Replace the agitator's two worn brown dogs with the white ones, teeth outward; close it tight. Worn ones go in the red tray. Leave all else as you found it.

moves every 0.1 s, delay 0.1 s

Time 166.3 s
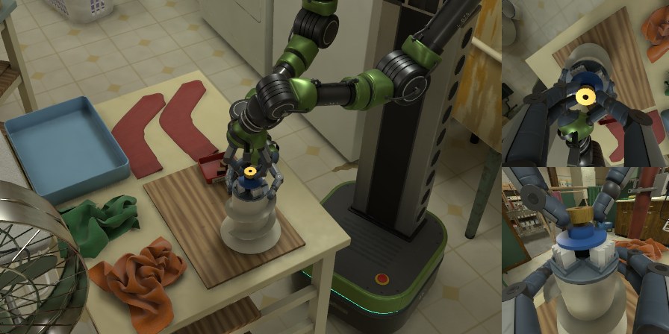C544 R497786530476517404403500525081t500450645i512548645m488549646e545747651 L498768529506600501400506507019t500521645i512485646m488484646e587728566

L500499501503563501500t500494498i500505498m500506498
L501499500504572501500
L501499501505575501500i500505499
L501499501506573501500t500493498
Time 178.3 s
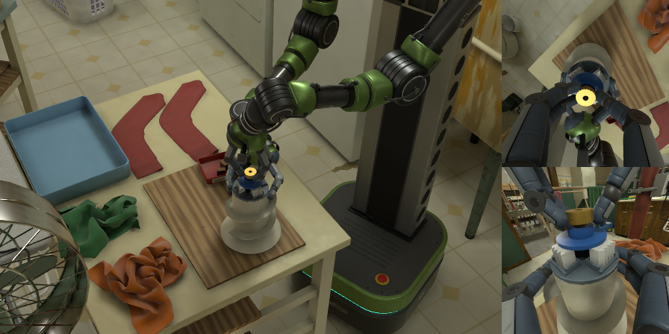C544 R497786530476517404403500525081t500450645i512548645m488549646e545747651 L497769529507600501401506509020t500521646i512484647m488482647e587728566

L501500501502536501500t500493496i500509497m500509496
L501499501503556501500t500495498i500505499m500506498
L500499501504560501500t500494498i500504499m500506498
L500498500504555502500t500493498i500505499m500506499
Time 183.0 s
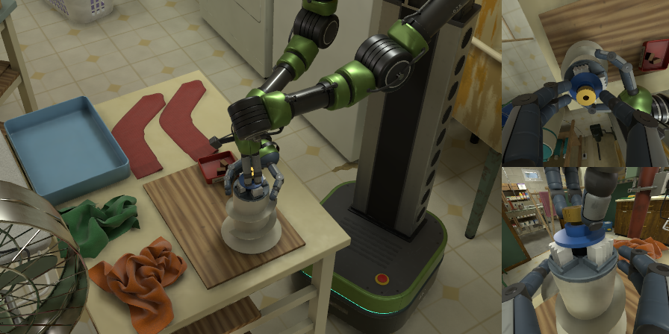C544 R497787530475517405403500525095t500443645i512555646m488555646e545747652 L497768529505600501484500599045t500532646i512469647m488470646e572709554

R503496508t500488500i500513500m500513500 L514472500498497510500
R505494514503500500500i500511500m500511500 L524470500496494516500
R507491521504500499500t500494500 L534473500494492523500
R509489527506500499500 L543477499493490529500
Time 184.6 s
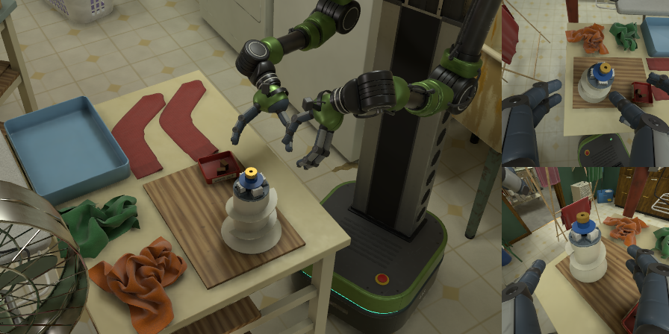C544 R505771558479547414403500524121t500431645i512568647m488568647e562747670 L524750527442577474460500592069t500544646i512458647m488457646e621745577

hold
hold
hold
R501499500
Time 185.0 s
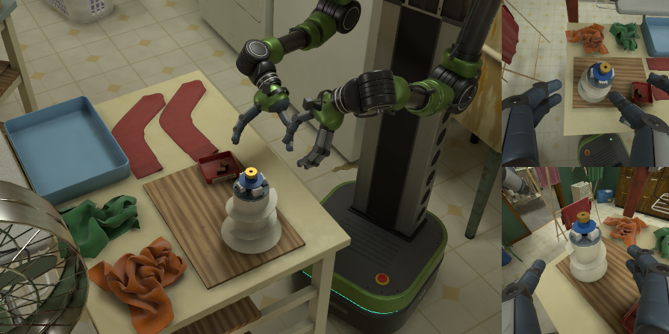C544 R505771558479547414403500524121t500431645i512568647m488568647e562747670 L524750527442577474460500592069t500544646i512458647m488457646e621745577

hold
hold
R501499500
hold
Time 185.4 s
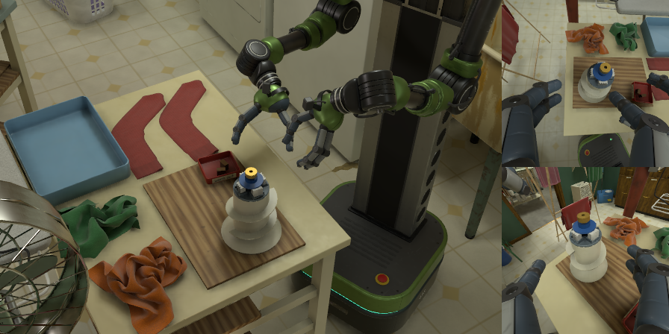C544 R505771558479547414403500524121t500431645i512568647m488568647e562747670 L524750527442577474460500592069t500544646i512458647m488457646e621745577

hold
hold
hold
hold
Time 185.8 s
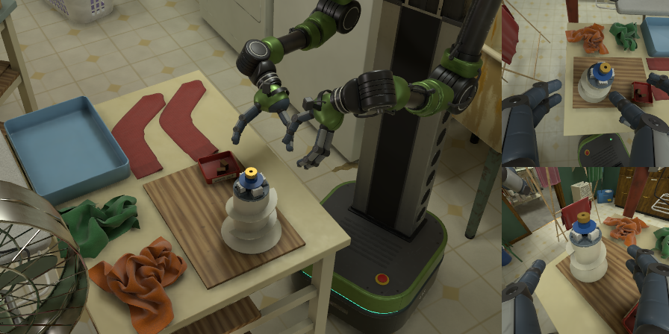C544 R505771558479547414403500524121t500431645i512568647m488568647e562747670 L524750527442577474460500592069t500544646i512458647m488457646e621745577

done
